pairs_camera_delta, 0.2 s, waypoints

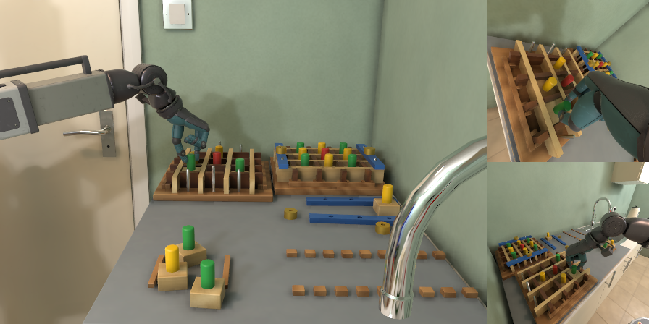R -132 -13 1164, -1 97 26, 82 -15 55, 1, tips 15 31 122, 16 63 122, 7 33 70, -8 29 64, -17 31 56. Base. Camera 1338, 1 -96 -29

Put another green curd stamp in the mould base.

position x=+0 y=+6 z=+2 grip=-1 thumb thumb_x=+1 thumb_y=+14 thumb_z=-5 index index_x=+2 index_y=-14 index_z=-4 middle middle_x=+0 middle_y=+0 middle_z=+0 ring ring_x=+0 ring_y=+0 ring_z=-1 little little_x=+0 little_y=+0 little_z=+1 | base forward=+0 left=+0 turn_left=+0.0
